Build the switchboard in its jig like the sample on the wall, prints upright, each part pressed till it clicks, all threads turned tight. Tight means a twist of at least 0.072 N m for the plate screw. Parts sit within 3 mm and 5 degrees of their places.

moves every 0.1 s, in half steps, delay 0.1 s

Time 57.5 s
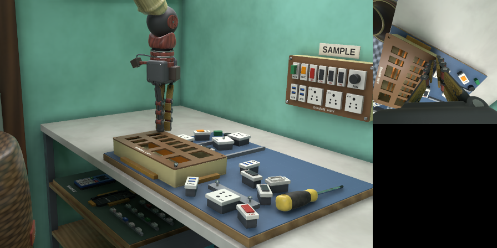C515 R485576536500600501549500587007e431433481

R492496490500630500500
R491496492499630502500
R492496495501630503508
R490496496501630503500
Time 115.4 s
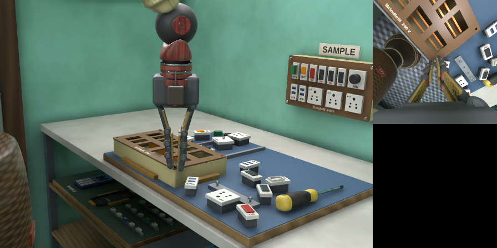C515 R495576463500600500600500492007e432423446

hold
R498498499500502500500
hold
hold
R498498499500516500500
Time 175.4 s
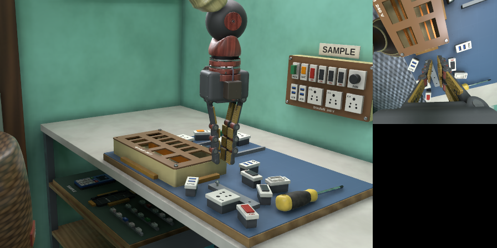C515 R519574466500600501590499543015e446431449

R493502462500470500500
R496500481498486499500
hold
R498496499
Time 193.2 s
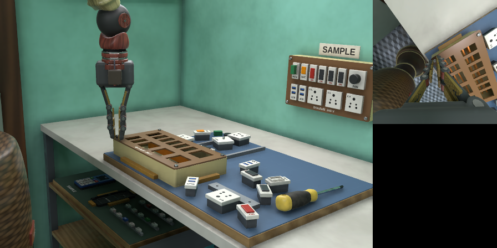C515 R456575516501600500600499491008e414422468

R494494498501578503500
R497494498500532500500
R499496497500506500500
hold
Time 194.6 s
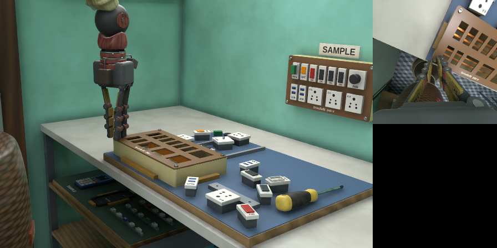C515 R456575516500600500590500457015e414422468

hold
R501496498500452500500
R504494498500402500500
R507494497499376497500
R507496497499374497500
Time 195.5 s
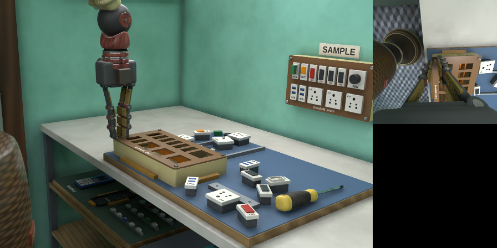C515 R458575517500600500564500577015e415422468

R501498503499374497500
R500496504499372497500
R497496505500372500500
R495496504498374499500
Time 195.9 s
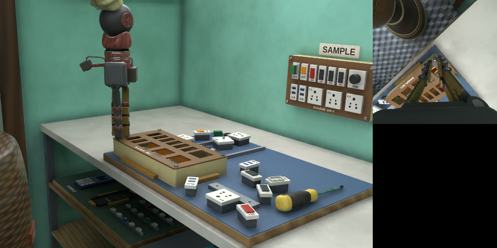C515 R458575518500600500493500600015e415422469

R495498504498374499500
R493496503501374498500
R492496502500374500500
R491496499499374497500
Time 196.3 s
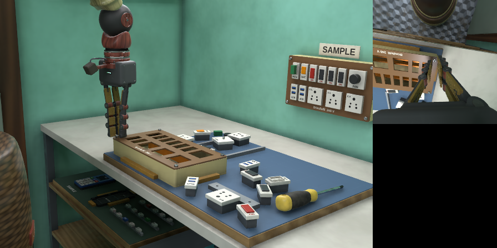C515 R457575519500600501413500549015e415422469

R492498497499372497500
R490498496500372500500
R492496495500374500500
R493496493499374497500
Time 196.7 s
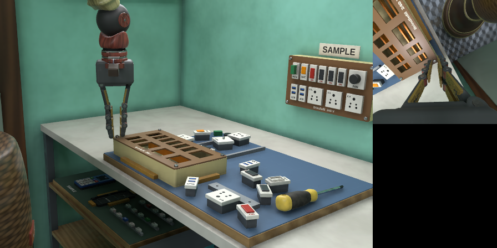C515 R456575519500600500407500463015e414422469

R494496491499374497500
R495498492498372499500
R497496493498372499500
R498496492501374498493
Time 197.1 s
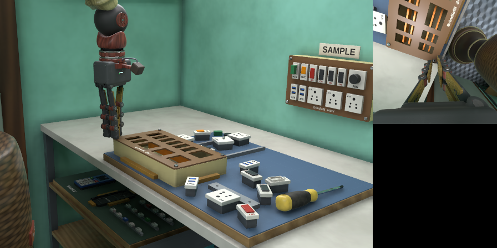C515 R455575518500600500460500409015e414422469

R499498490501374498500
R499498490500382500500
R500498493498422499500
hold
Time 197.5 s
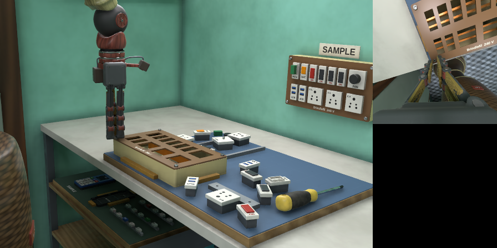C515 R455575517500600500544500410010e414422468

R499498497501494498497
hold
hold
hold
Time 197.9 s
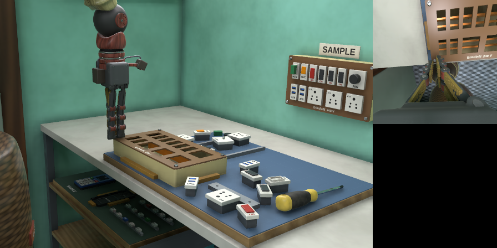C515 R455575517500600501556500417008e413422468

hold
R499498502500550500500
R498498503501598503500
R498498506501624503500
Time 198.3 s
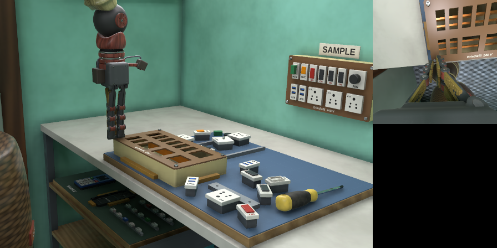C515 R455575517501600500537500407008e414422468

R500498504502626501500
R501498506500628500500
R502498504502628501500
R503498502502628501500
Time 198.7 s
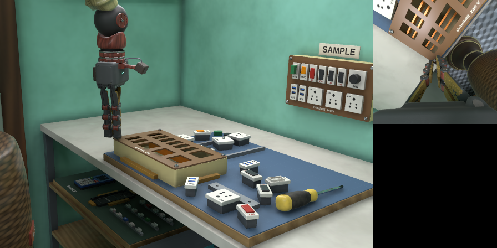C515 R455575519500600500462500407008e414422469

R504498500502626501500
R506498499502626501500
R506498499502626501500
R505498496502628501500
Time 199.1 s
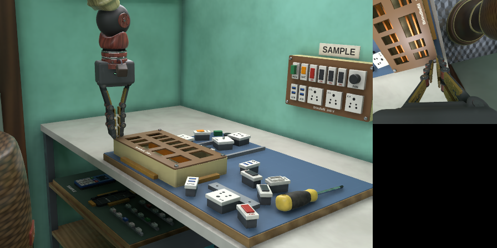C515 R456575520500600500405500470008e414422469

R506498494501628503500
R504498493501628503500
R503498492499626502500
R501498491500626500500
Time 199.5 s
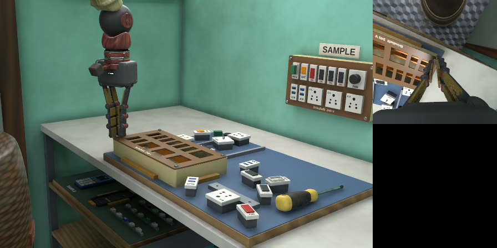C515 R458575519500600501417500556008e415423469

R501498491502626501500
R499498490502628501500
R496498491502628501500
R494498491501626503500
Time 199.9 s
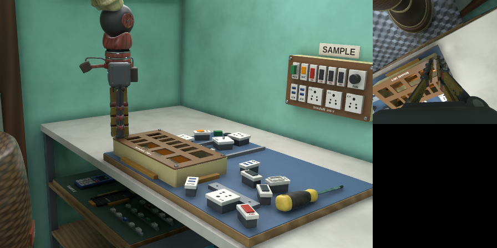C515 R459575518500600501490499600008e415423469

R494498491501626503500
R493498493501628503500
R492498495502628501500
R490498496502626501500
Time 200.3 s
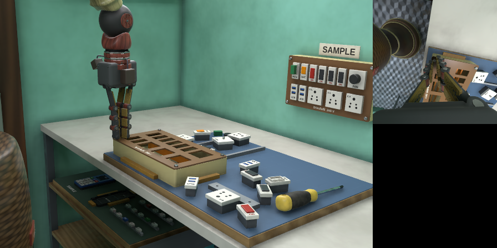C515 R458575516500600500578500562008e415422468

R490498496502626501507
R491498499501626503500
R492498502501620503500
R494498501502578501500
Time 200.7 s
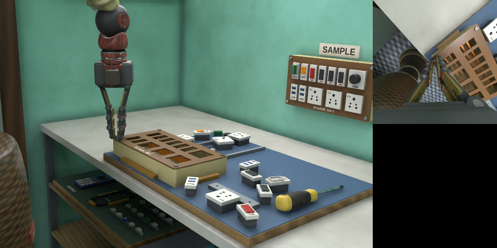C515 R456575516501600500600500490008e414422468

hold
R498498496500506500500
hold
hold
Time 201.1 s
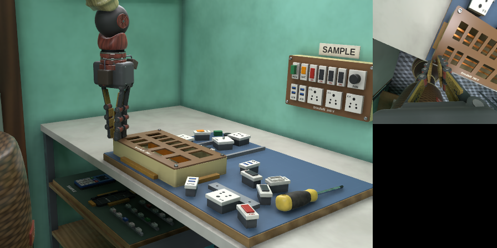C515 R456575516500600500590500457015e414422468

hold
hold
R501496498500450500500
R504494498501400498500
R507494497501374498500
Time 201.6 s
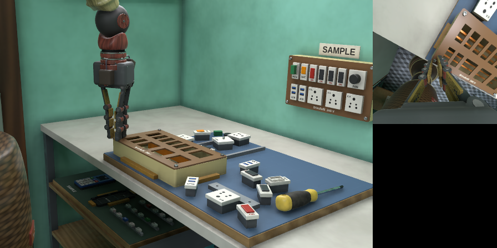C515 R456575516500600500597500477015e414422468

R506496499498374499500
R506496502498374499500
R505496503498372499500
R505496503501372498500
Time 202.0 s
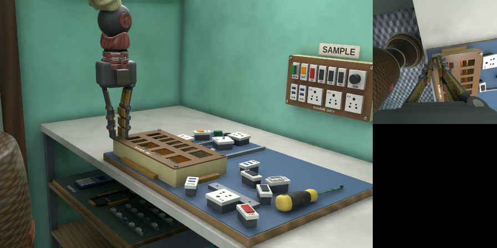C515 R458575517500600500580500560015e415422468

R502496504501372498500
R500496504501374498500
R500498504498374499500
R497498505498374499500
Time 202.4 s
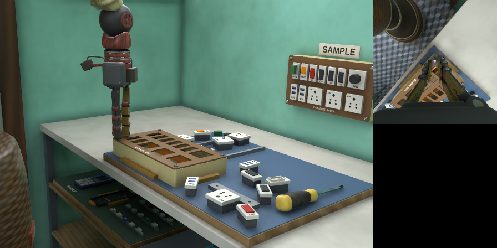C515 R458575518500600501504499600015e415422468

R497498505498372499500
R495496504501372498500
R493496503501372498500
R492496502499374497500
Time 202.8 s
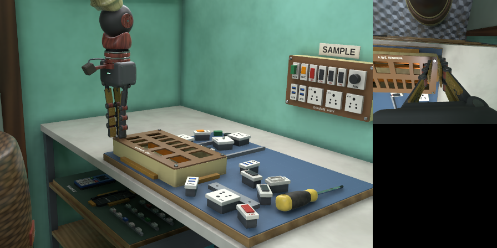C515 R458575519500600501425500566015e415423469

R491496499499374497500
R492496497498372499500
R490496496498372499500
R492498495498374499500
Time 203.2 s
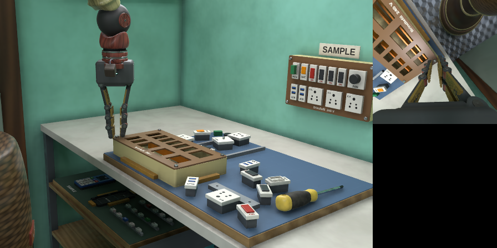C515 R456575519500600500401500483015e414422469

R493498493500374500500
R494498491500372500500
R495496492501372498500
R496496491499374497500
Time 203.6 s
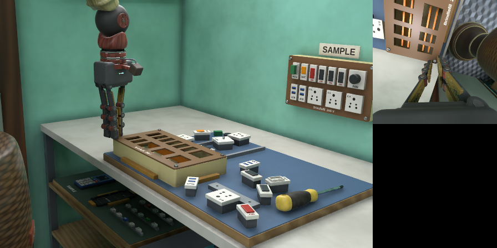C515 R455575518500600500461500408015e414422469

R498496492499374497493
R499498490498372499500
R501498491500380500500
R500498493500422500500
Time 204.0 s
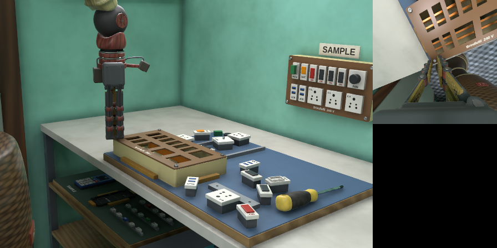C515 R455575517500600500545500411013e414422468

R499498497501468498500
hold
hold
R498496499500500500497
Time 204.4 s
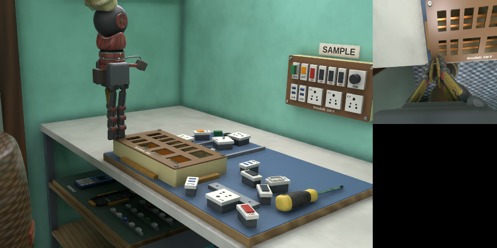C515 R455575517501600500557500418008e414422468

hold
hold
R497496501502550501500
R496496502502600501500
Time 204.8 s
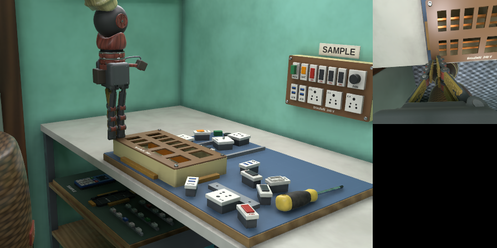C515 R455575517500600500548500412007e414422468

R497496505502626501500
R498496506501626503500
R500496504501626503500
R501496506502628501500
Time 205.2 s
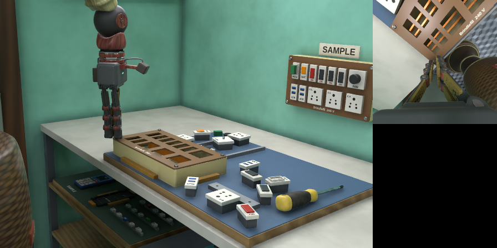C515 R455575518500600500474500403007e414422469

R502496504502628501500
R505496503502626501500
R506496502502626501500
R506496499502628501500
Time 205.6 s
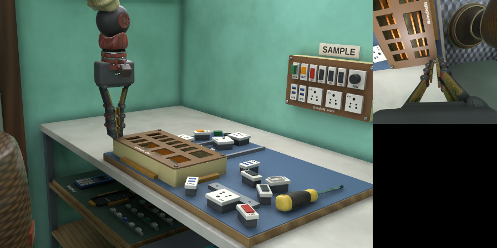C515 R456575519500600500405500469007e415423470

R507496497502628501500
R505496496502626501500
R506496494502626501500
R504496493502628501500
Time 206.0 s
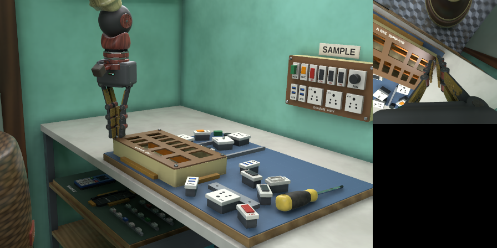C515 R457575519500600500411500545007e415423470

R503496492502628501500
R503496492500626500500
R501496491500626500500
R499496490502626501500
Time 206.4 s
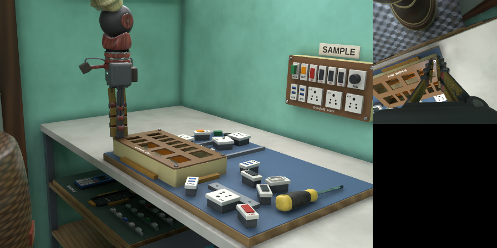C515 R458575518500600500478500598007e415423469

R497496489502628501500
R496496491502628501500
R494496491501626503500
R493496493502626501500
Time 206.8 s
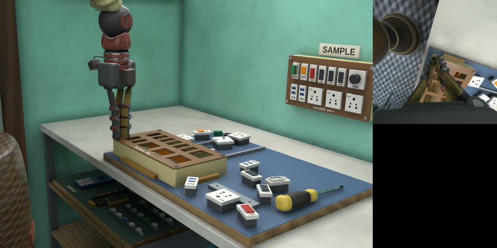C515 R458575517500600500570499571007e415422468

R492496495502628501500
R492496495502628501507
R490496496501626503500
R491496499501618503500
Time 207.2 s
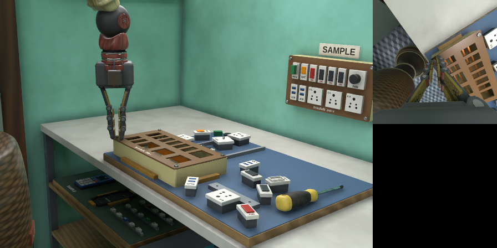C515 R457575516501600501600499502007e414422468

R494496498502578501500
R497496498500532500500
R498496499500506500500
hold
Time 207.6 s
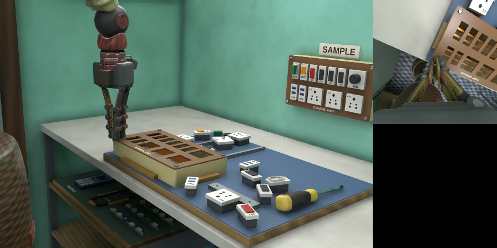C515 R456575516501600500591500458007e414422468

hold
hold
hold
R500496496500450500500
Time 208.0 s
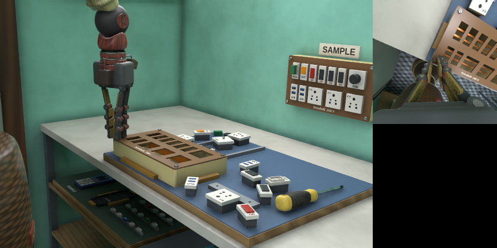C515 R456575516500600500590500457015e414422468

R503494495500402500500
R507494497498376499500
R507496500499374497500
R506498502499372497500
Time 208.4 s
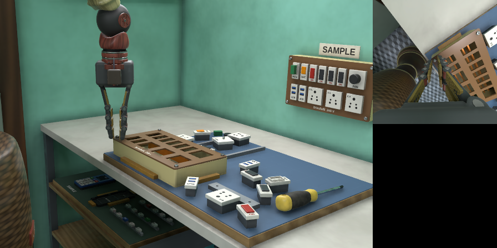C515 R457575516500600500598500520015e414422468

R503496502500372500500
R503496502498372499500
R502496504498374499500
R501498506501374498500
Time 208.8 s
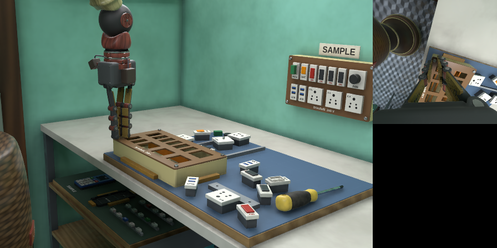C515 R458575517500600500536500593015e415422469

R498496506500374500500
R498496503498372499500
R497496505499372497500
R495498504501372498500
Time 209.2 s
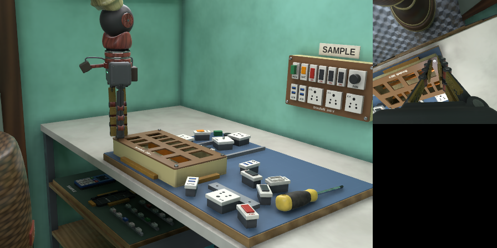C515 R458575518500600500460500592015e415423469

R493498503500374500500
R493496500498374499500
R491496499499374497500
R491496499501372498500
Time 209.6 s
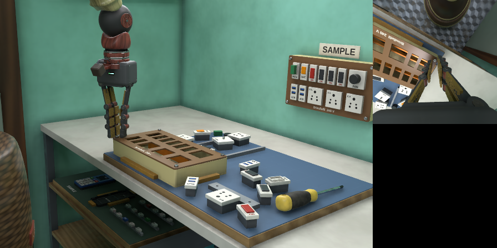C515 R457575519500600500404500527015e415423470

R490496496500372500500
R492496495498374499500
R493498493499374497500
R493498493499374497500
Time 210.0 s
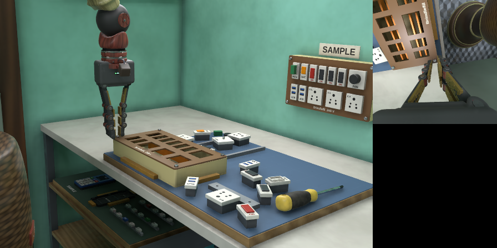C515 R456575519500600500418500443015e414422469

R495498492500372500500
R496496491500372500500
R499496490501374498493
R499498490499374497500
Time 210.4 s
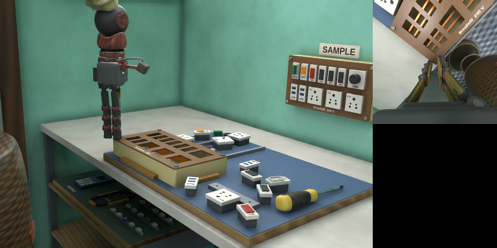C515 R455575518500600500493500400015e414422469

R501498491499382497500
R500498493498422499500
R499496497500468500500
hold
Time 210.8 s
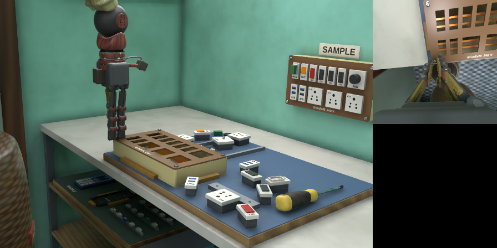C515 R455575517500600500556500417009e414422468

R498496499
hold
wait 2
R497496501500548500500
R496496502502598501500
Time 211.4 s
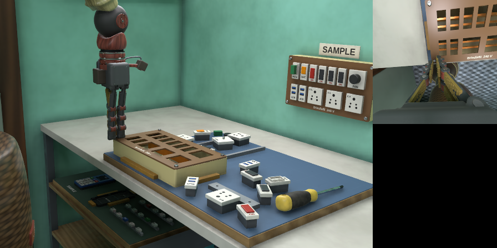C515 R455575517500600500555500416008e414422468

R497496505502624501500
R498496506502626501500
R501496506502628501500
R501496506502628501500
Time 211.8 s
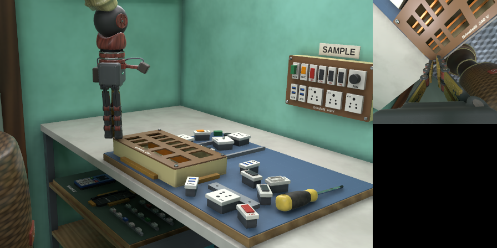C515 R455575518500600500474500403008e414422469

R502496504502628501500
R503496502502626501500
R504496500502626501500
R506496499502626501500
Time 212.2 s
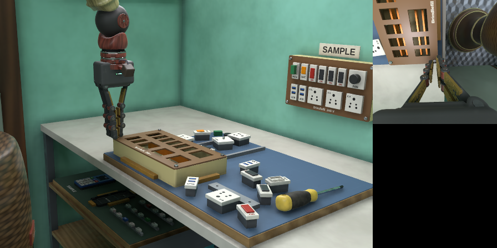C515 R456575519500600500409500459008e414423470

R507496497502628501500
R507496497502628501500
R506496494502628501500
R504496493502626501500
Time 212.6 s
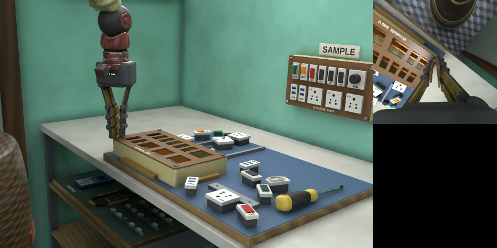C515 R457575519500600500406500535008e415423470

R503496492502626501500
R501496491502626501500
R501496491502626501500
R499496490501628503500
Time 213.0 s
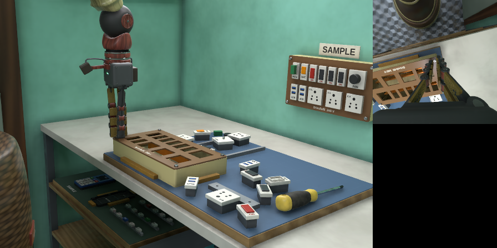C515 R458575518500600501478499598008e415423469

R496496491501628503500
R496496491499626502500
R494496491500626500500
R493496493500628500500
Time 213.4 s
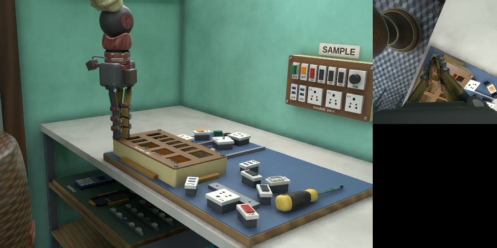C515 R458575517500600500553500585008e415422469

R492496495502628501500
R492496495502626501507
R492496497502626501500
R491496499501618503500
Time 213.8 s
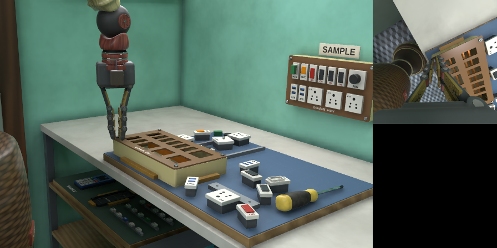C515 R457575516501600500599499513008e414422468

R494496498502578501500
R497496498500534500500
R497496498500506500500
hold
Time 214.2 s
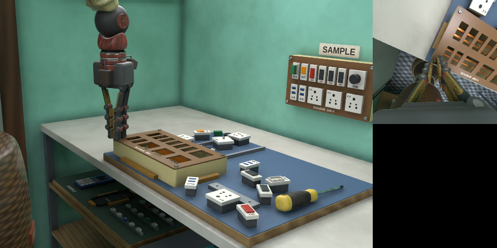C515 R456575516501600500590500457015e414422468

hold
hold
hold
R502496497500454500500
R505496496500408500500
